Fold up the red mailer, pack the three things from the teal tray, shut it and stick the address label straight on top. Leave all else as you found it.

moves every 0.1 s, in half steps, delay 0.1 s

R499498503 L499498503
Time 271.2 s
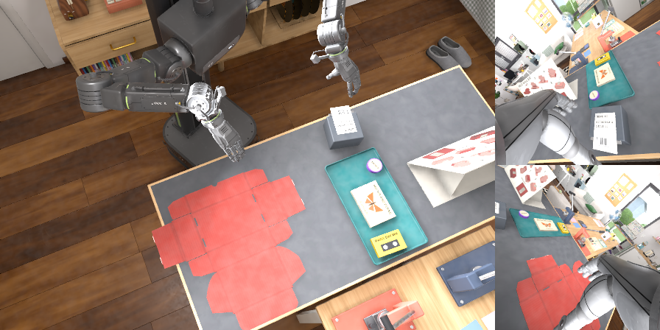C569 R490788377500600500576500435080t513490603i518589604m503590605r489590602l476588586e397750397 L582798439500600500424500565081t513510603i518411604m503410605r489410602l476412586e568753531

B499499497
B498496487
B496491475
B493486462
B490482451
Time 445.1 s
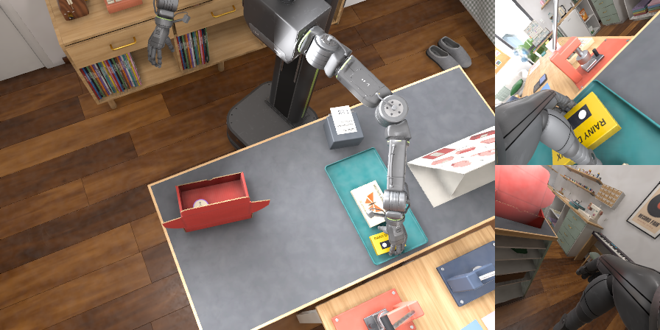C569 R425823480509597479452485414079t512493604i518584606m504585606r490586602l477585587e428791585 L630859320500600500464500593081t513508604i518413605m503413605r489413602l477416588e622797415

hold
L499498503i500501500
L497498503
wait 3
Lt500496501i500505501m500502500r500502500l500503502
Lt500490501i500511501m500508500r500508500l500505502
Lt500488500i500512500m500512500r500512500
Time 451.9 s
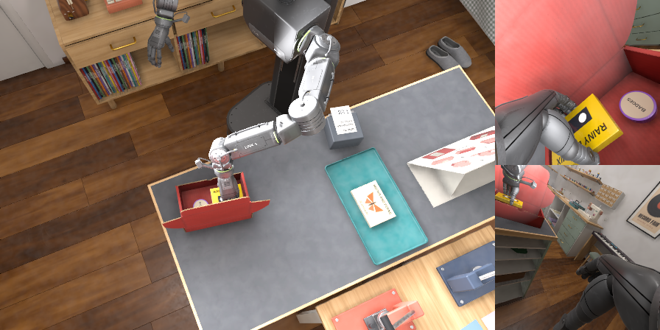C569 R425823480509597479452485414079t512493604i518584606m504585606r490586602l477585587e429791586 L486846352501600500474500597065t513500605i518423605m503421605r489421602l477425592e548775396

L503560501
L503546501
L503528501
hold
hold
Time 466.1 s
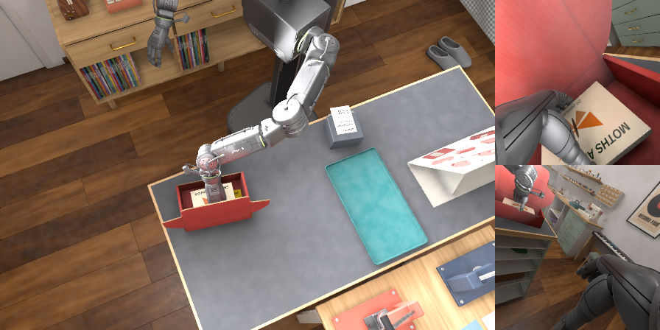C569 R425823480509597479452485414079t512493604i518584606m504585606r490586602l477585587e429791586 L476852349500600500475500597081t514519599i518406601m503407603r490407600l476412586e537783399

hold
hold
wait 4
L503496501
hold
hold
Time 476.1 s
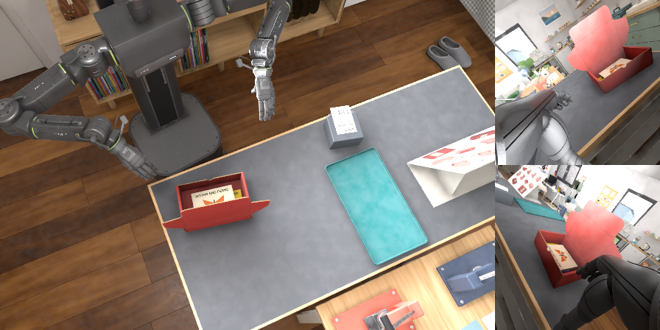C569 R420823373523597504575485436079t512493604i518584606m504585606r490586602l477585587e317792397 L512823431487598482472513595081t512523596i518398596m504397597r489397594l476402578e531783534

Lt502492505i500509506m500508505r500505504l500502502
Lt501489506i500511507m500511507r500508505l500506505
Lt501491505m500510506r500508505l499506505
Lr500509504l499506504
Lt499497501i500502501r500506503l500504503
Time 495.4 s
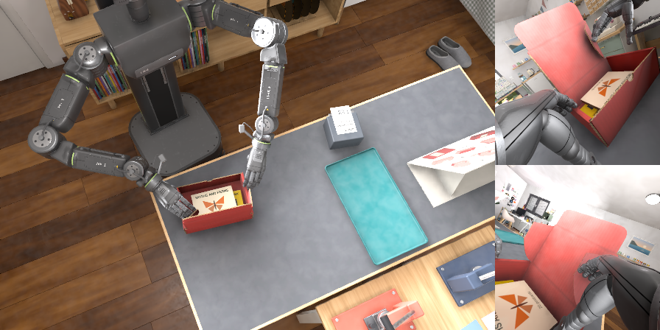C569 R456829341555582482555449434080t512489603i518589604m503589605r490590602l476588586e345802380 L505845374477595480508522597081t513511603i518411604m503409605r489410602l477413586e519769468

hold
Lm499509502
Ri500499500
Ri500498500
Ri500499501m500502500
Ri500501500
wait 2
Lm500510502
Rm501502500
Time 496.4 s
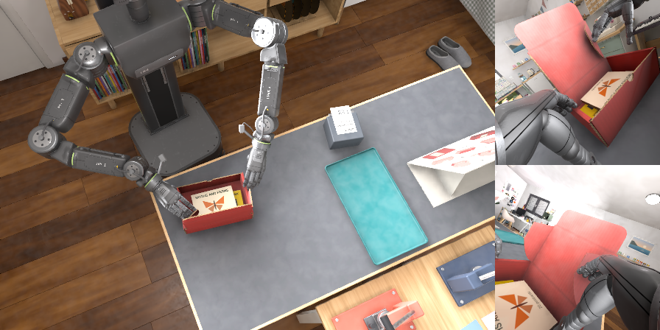C569 R456829341555582482555449434080t512489603i517586605m503590606r490590602l476588586e345802380 L505845374477595480508522597081t513511603i518411604m503410605r489410602l477413586e519769468

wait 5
Rm500502499
Lm499511501
hold
R501498502
hold
Lm499511502
hold
hold
hold
hold
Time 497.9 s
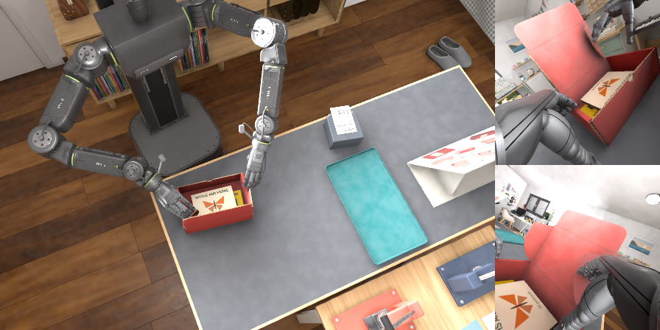C569 R455829341555582483555449434080t512489603i517586605m503590605r490590602l476588586e345801380 L505845374477595480508522597081t513511603i518411604m503410605r489410602l477413586e519769468

Lm500511503
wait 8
Lm500512501
Rm500503500
hold
R501500502
Rm500502500
hold
Lm499512502
hold
hold
Rm500501499
hold
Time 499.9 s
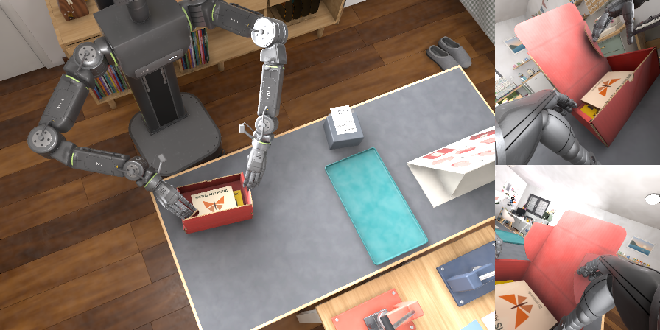C569 R455829341555582483555449434080t512489603i517586605m503591606r490590602l476588586e345802380 L505845374477595480508522597081t513511603i518411604m503410605r489410602l477413586e519769468

R504500500
Rm500501500
hold
hold
hold
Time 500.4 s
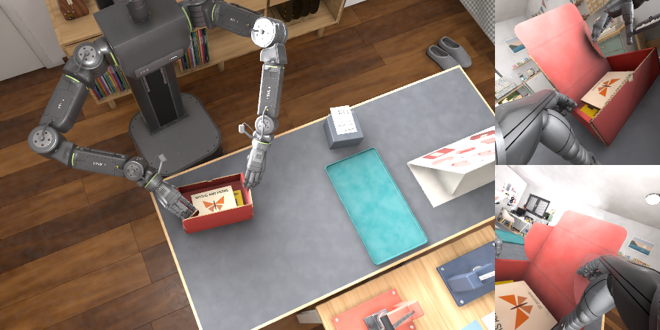C569 R456829341555582482555449434080t512489603i517586605m503590605r490590602l476588586e345802380 L505845374477595480508522597081t513511603i518411604m503410605r489410602l477413586e519769468

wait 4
Rm500501500
R497500503m500500501
R480500516500502500500
R459500527500506500500
R439500530500514500500
R428500524500522500500m500500499
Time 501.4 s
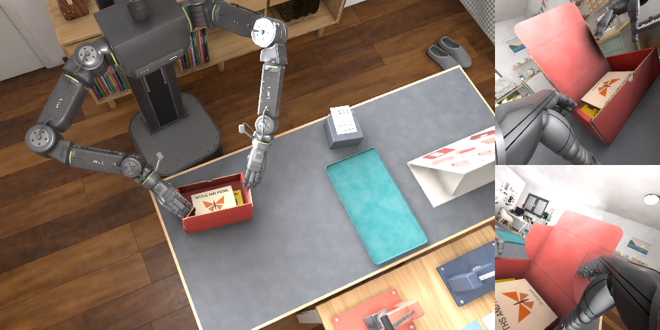C569 R452829343555582481554448433080t512489603i517586605m503590606r490590602l476588586e342802381 L505845374477595480508522597081t513511603i518411604m503410605r489410602l477413586e519769468

R420500509500526500500i500504498
R422500498501526502500 Lm500512503
R442500494501518502500
hold
R489500500500504500500
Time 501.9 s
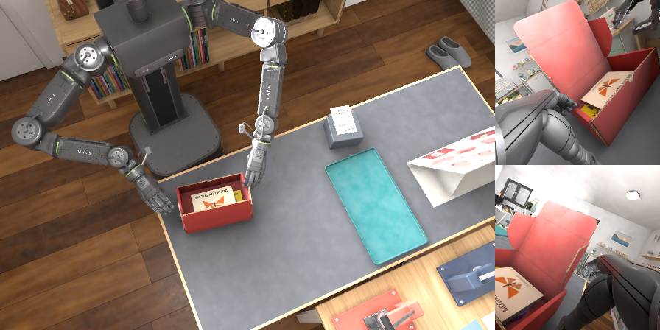C569 R437829344551582473543449426080t512489603i517586605m503590605r490590602l476588586e331802387 L505845374477595480508522597081t513511603i518411604m503410606r489410602l477413586e519769468

hold
R500498500 Lm500512501
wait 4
R501500502
hold
hold
Lm499512501
hold
Lm499512502
hold
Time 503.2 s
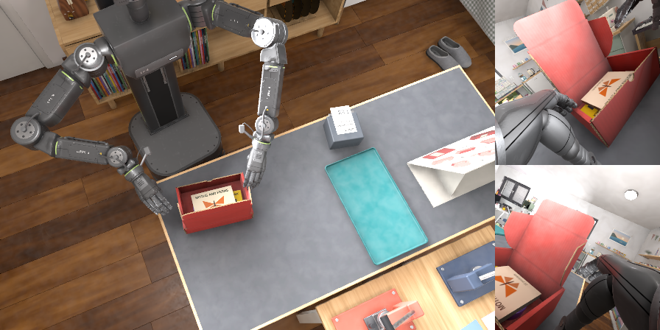C569 R437829344551582473542449425080t512489603i517586605m503590605r490590602l476588586e330802388 L505845374477595480508522597081t513511603i518411604m503410605r489410602l477413586e519769468

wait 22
Lm500513502
hold
hold
hold
hold
hold
hold
hold
hold
hold
hold
hold
hold
hold
hold
hold
hold
hold
Lm499513502
hold
hold
hold
R505498502
R524498501500492500500
R547498499500484500500e533498481
R563500497500478500500
R569498495498476501500
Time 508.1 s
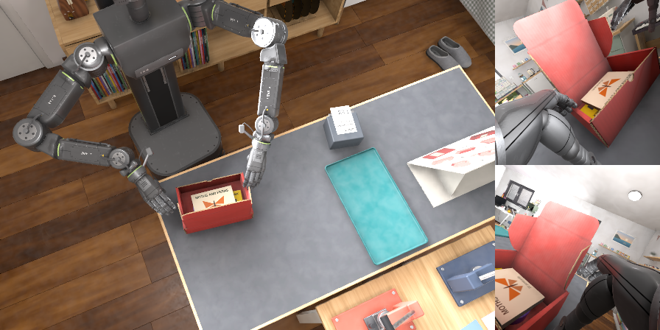C569 R441829344552582475546449427080t512489603i517586605m503590605r490590602l476588586e332802386 L505845374477595480508522597081t513511603i518411604m503410605r489410602l477413586e519769468

R565498492500476500500
R559498486500480500500i501504499 Lm500512502
R549498483500486500500i501505498
R541498484i502505498
R529498487i502505498
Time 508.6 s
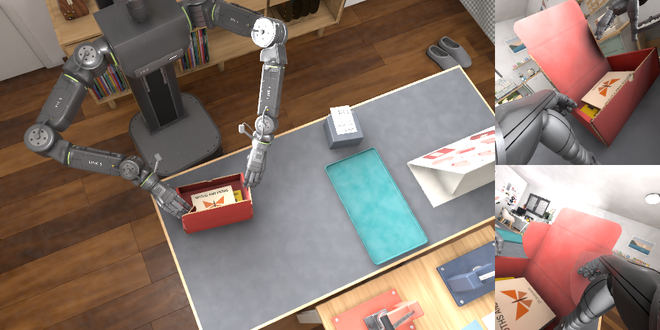C569 R453829341555582483556449435080t512489603i517587605m503590605r490590602l476588586e342801382 L505845374477595480508522597081t513511603i518411604m503410605r489410602l477413586e519769468

R518498491
Ri500502499
R506500500
Rm501502500
hold
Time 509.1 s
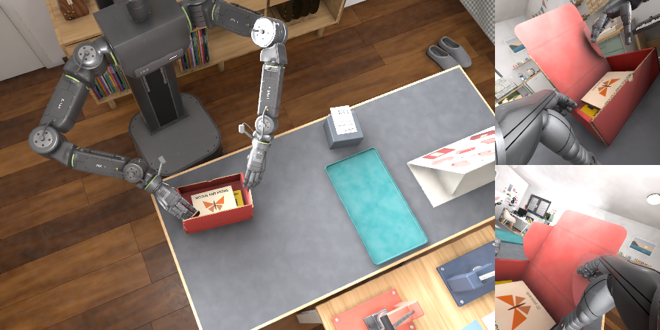C569 R456829339555582483556449435080t512489603i518586605m503589605r489589602l476588586e346801380 L505845374477595480508522597081t513511603i518411604m503410605r489410602l477413586e519769468

Rr500502499
hold
Rm500502500
hold
hold
Rr500501500
hold
Rm501502500
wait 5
R497500503m500502499
R480500514500502500500
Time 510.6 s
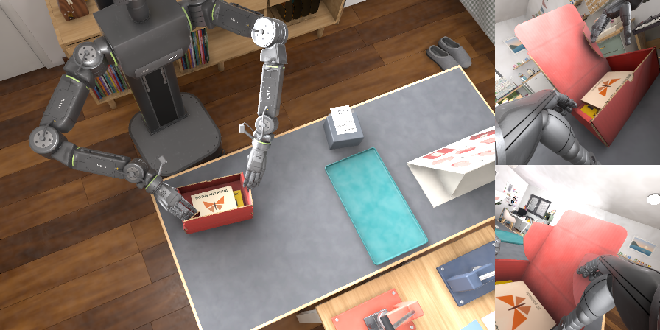C569 R456829339555582483556449435080t512489603i518586605m504590606r489590602l476588586e346802380 L505845374477595480508522597081t513511603i518411604m503410605r489410602l477413586e519769468

R457500527500506500500
R437500531500514500500r500499500
R427500526500520500500 Lm499512502
R420500509500526500500m500499500
R422500498500526500500i500504499e446490527
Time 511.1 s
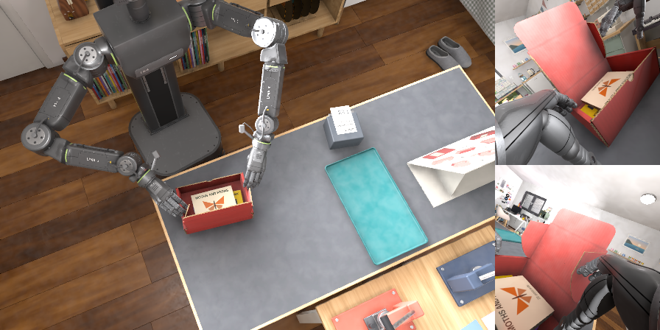C569 R448829343554582479552449432080t512489603i518586605m504591605r489590602l476588586e338802384 L505845374477595480508522597081t513511603i518411604m503410605r489410602l477413586e519769468

R444500494
R468500495
R489500498501504502500
R498500501
hold
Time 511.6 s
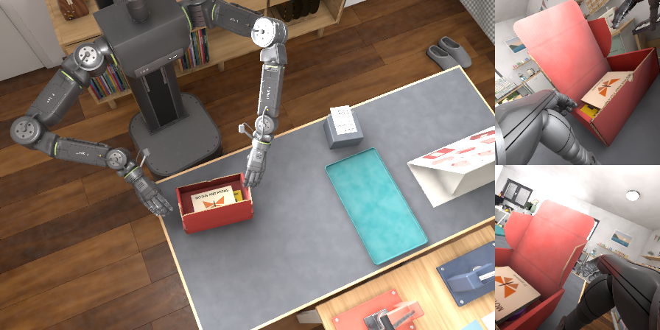C569 R437829342551582473544449426080t512489603i518590604m504590605r489590602l476588586e330801387 L505845374477595480508522597081t513511603i518411604m503410605r489410602l477413586e519769468

hold
hold
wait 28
R501460487486504492500
R500420472473508487500
R499388460463512482500
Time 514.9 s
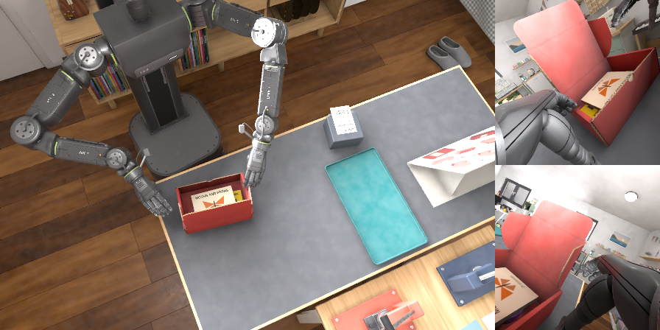C569 R437826341552580470542446427080t512489603i518590604m504590605r489590602l476588586e331801387 L505845374477595480508522597081t513511603i518411604m503410605r489410602l477413586e519769468

R501378457459514482500
R509380456458514480500
R521390455458514480500e533502481
R550414457460514479500
R581438460463512482500
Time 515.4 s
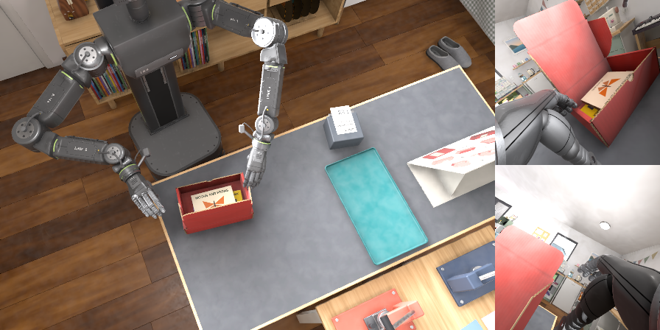C569 R439802331557561445527423442080t512489603i518590604m504590605r489590602l476588586e333800386 L505845374477595480508522597081t513511603i518411604m503410605r489410602l477413586e519769468

R609464471470510484500
R625482486476508488500
R633496505e633530472
R629508519e626522481
R591522529
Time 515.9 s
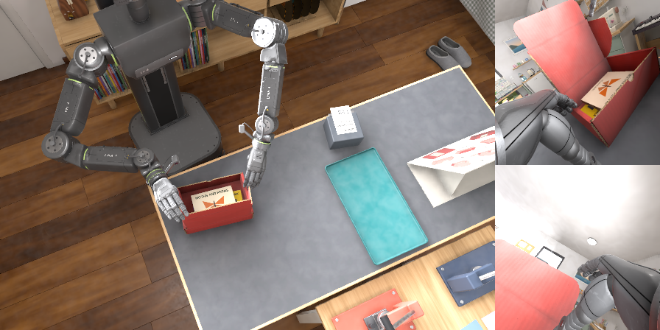C569 R461796326558545432517412456080t512489603i518590604m504590605r489590602l476588586e354807379 L505845374477595480508523597081t513511603i518411604m503411605r489410602l477413586e519769468

R546536536
R508534544
R492524550
R486516559
R484520564i500498501m500499501e481512505
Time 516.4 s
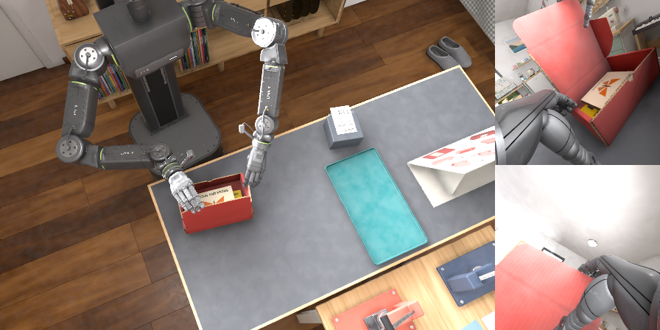C569 R468801334558544432516411457080t512489603i518591603m504591604r489591602l476588585e364811378 L505845374477595480508522597081t513511603i518411604m503410605r489410602l477413586e519769468

R483530567i499497501m500498501r500499501e481516507
R483542567m499497501r500498501e484522508
R484558564i499494502m499496501l500498501e485528510 Lm500512501
R486572557505500502500i499492503m500494501r500495502
R489578545515500505500i499489504r500493503 Lm500513501
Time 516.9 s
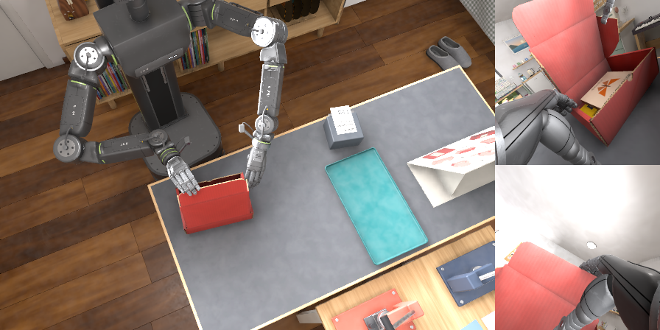C569 R464806349558542431515410458080t512489603i519596601m503594604r490595600l477592583e360814380 L505845375477595480508522597081t513511603i518411604m503410605r489410602l477413586e519769467

R493580531527500509500i498487505m500493502r500491503l499493505
R498568516533500509500i498488504m500497501r500493502l499492505
R499558509536498510500l499495503
R501550497534498510500l499500500 Lm499509502
R504542488531500509500l500503498 Lm499508502
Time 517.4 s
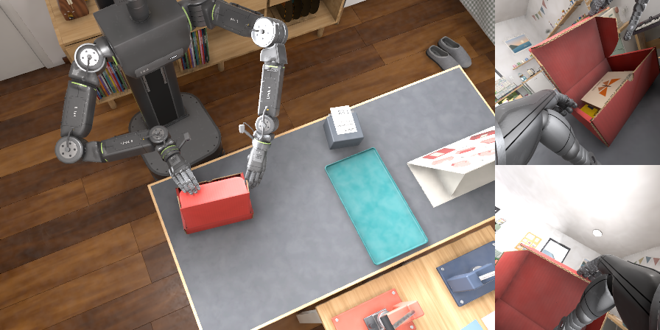C569 R463819354556556439519419444080t512490603i517584606m503589606r490590602l476585588e359819381 L505845374477595480508522597081t513511603i518411604m504413605r489410602l477413586e519769468

R504534483522500507500i501503499
R505526485i501506498 Lm499508502
R504518488507500502500l500500501
Rr499495501 Lm499507502
Rl500500501
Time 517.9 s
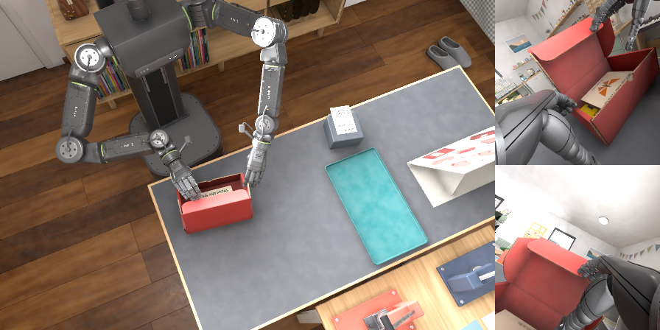C569 R463825352554564445522427436080t512489603i517588604m504588606r490590602l476588586e359819381 L505845374477595480508522597081t513511603i518411604m504412605r489410602l477413586e519769468

Ri500501500m500499500l500501499 Lm499506502
Rr498496501l500502499
Rm500501499
Rm500502499 Lm499506502
Lm499505502
Rr499497502
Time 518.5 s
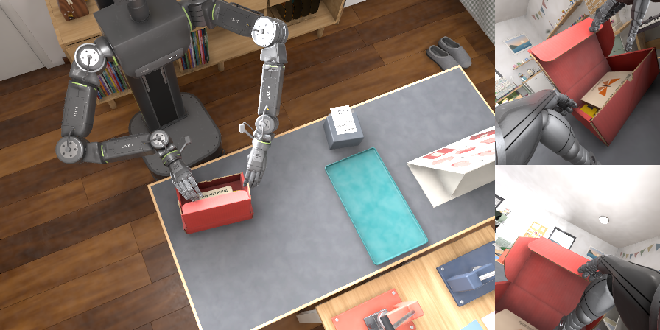C569 R464825352554564446522427435080t512489603i517589604m503588605r490589602l476588585e359819381 L505845374477595480508523597081t513511603i518411604m504412605r489410602l477413586e519769468

hold
Lm498504502
Rr499496501
hold
Lm498504501
Rr499497500
Lm498503501
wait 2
Lm498502501
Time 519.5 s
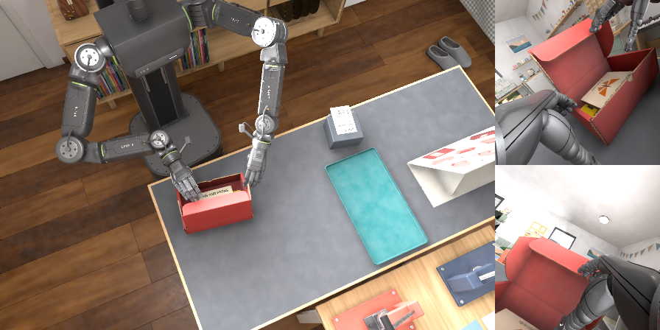C569 R464825352554564446522427435080t512489603i517589604m503589605r489590602l477588586e359819381 L505845375477595480508523597081t513511603i518411604m504411606r489410602l477413586e519769468

hold
Rr500497501
R500500500
R498490505496500500500
R496476512488500496500e497492497 Lm497502500
R497464510481500495500 Lm497501500
R501454502474500493500
R504442488473500491500
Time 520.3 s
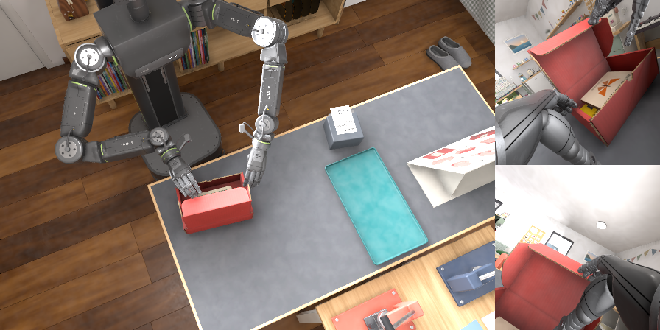C569 R463821353555559441521422441080t512489603i517589604m503589605r490589602l477588586e359818381 L505845375477595480508522597081t513511603i518411604m503411605r489410602l477413586e519769468

R505434481473500491500r499499500
R504448481
R502470489r500501500 Lm498500502
Rr500502500
hold
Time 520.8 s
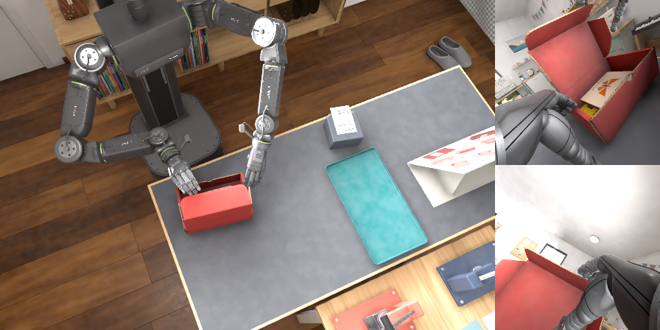C569 R464811350557548434517414452080t512489603i517589604m503589605r489588603l477588586e359817380 L505845375477595480508522597081t513511603i518411604m503411605r489410602l477413586e519769468

Rr500501500
Rr500501500 Lm498500501
hold
Lm498499501
R499502498
